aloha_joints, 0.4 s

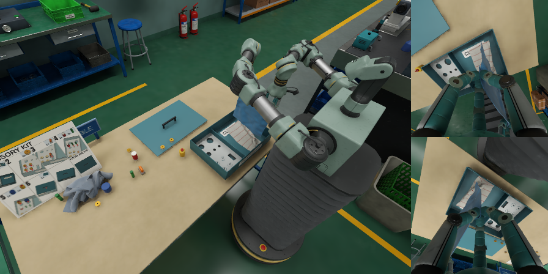R joints 97 26 -80 130 -117 118 154, 344 -80 323, 0 0 -100, -1 100 0, 1, tips 0 -6 148, 8 5 149, -8 6 148. L joints 103 -5 -96 61 -112 110 -57, 546 -83 325, 1 0 -100, 5 -100 0, 0, tips 0 9 148, 4 -3 148, -6 -4 149. Torso joints 454. Base. Camera 18 794 1062, 42 -48 -77, -70 -71 5
[1.789, -0.080, -1.668, 1.064, -1.951, 1.913, -1.000, 0.00, 0.000, 0.009, 0.148, 0.004, -0.003, 0.148, -0.006, -0.004, 0.149, 1.697, 0.459, -1.402, 2.262, -2.042, 2.062, 2.691, 0.01, 0.000, -0.006, 0.148, 0.008, 0.005, 0.149, -0.008, 0.006, 0.148, 0.454, 0.000, 0.000, 0.000]

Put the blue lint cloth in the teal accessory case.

[1.736, -0.018, -1.674, 1.168, -1.976, 1.863, -0.920, 0.05, 0.000, -0.006, 0.140, -0.012, 0.007, 0.136, 0.012, 0.007, 0.136, 1.634, 0.409, -1.445, 2.267, -2.111, 2.029, 2.744, 0.04, 0.000, 0.009, 0.140, -0.011, -0.006, 0.136, 0.009, -0.005, 0.137, 0.455, 0.000, 0.000, 0.000]
